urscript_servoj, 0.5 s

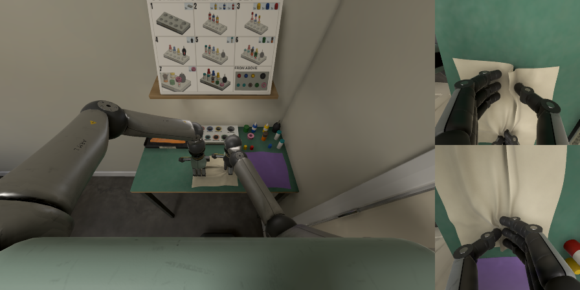R joints 13 -4 -23 80 9 -93 15, 521 -66 18, 2 0 -100, 100 -1 2, 0, tips 0 -19 143, 23 -4 145, 0 -3 146, -23 -4 145. L joints 79 13 -123 78 -54 -4 -23, 508 94 18, -1 1 -100, 100 0 -1, 22, tips 0 21 145, 23 -19 146, 0 -19 146, -23 -19 146. Torso joints 869. Base. Head 0 54. Camera 128 1 786, 58 0 -81, 0 -100 0
servoj([0.2348, -0.0771, -0.4006, 1.4022, 0.1581, -1.6308, 0.2549]) # right
rq_move(255) # right
set_thumb([0.000, -0.019, 0.143]) # right
set_index([0.023, -0.004, 0.145]) # right
set_middle([0.000, -0.003, 0.146]) # right
set_ring([-0.023, -0.004, 0.145]) # right
servoj([1.3766, 0.2327, -2.1487, 1.3604, -0.9372, -0.0618, -0.4086]) # left
rq_move(210) # left
set_thumb([0.000, 0.021, 0.145]) # left
set_index([0.023, -0.019, 0.146]) # left
set_middle([0.000, -0.019, 0.146]) # left
set_ring([-0.023, -0.019, 0.146]) # left
set_torso([0.869])
set_base([0.000, 0.000, 0.0000])
set_head([0.0013, 0.9482])

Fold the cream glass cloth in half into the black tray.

servoj([0.2353, -0.0774, -0.4004, 1.4005, 0.1580, -1.6299, 0.2548]) # right
set_index([0.023, -0.004, 0.144]) # right
set_middle([0.000, -0.004, 0.145]) # right
set_ring([-0.023, -0.003, 0.145]) # right
servoj([1.3722, 0.2305, -2.1501, 1.3536, -0.9344, -0.0608, -0.4121]) # left
rq_move(231) # left
set_thumb([0.000, 0.015, 0.145]) # left
set_index([0.023, -0.014, 0.146]) # left
set_middle([0.000, -0.014, 0.146]) # left
set_ring([-0.023, -0.015, 0.146]) # left
set_base([0.000, 0.000, -0.0003])
